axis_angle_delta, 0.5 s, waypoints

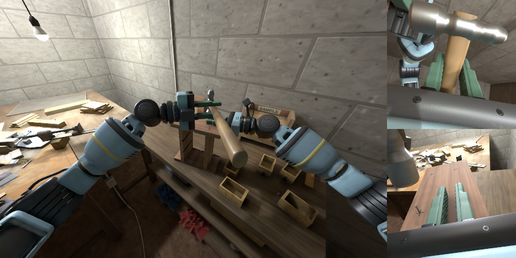R 655 -110 1058, 46 88 -11, 89 -46 0, 13. L 565 -107 1154, 6 -100 1, 11 2 99, 23. Base. Head -4 35. Camera 199 -6 1333, 82 -6 -57, -7 -100 0

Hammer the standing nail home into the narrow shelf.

right position: 0.0 0.0 -1.4; rotation: -0.87 0.49 0.10 1.9
left position: -0.8 1.3 3.9; rotation: 0.30 -0.92 0.25 11.8; gripper: 0.0
base: 0.0 0.0 0.0
head: 0.2 0.0
